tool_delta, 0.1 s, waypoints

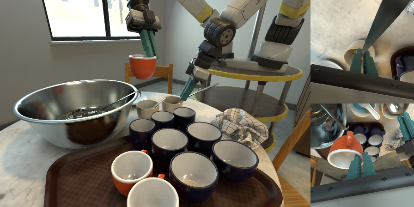R -8 66 533, 26 83 -50, 78 13 62, 8. L 121 235 606, -33 92 20, -3 20 -98, 7. Camera 324, 0 40 91, 100 -1 0

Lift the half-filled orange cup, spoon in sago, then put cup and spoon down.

R514518487496499495492 L502500498503492501493
